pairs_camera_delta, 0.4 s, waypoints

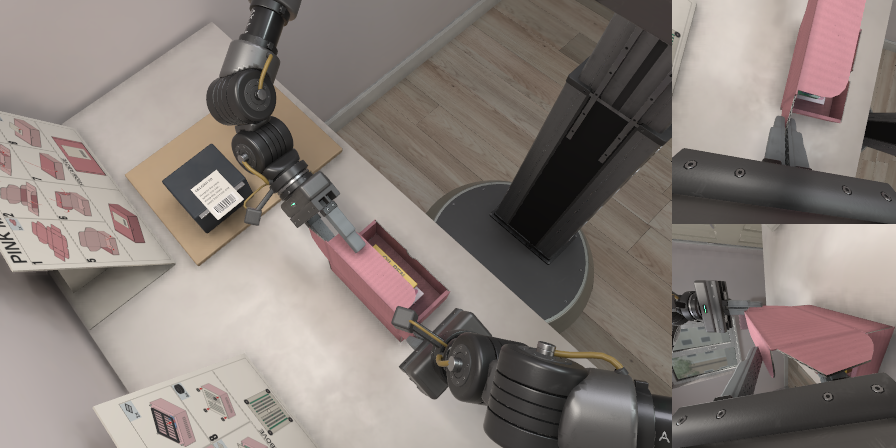R 18 37 773, 64 77 6, -36 23 90, 58. L 121 172 719, -21 8 97, 72 -66 21, 2. Base. Camera 864, -7 -40 -91

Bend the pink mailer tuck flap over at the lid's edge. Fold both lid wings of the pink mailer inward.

R: position x=+2 y=+7 z=+20 rotation rx=-1.5 ry=-2.2 rz=-0.2 grip=-1 | L: position x=+0 y=+0 z=+0 rotation rx=+0.5 ry=+0.1 rz=-0.8 grip=+2 | base forward=+0 left=+0 turn_left=+0.0
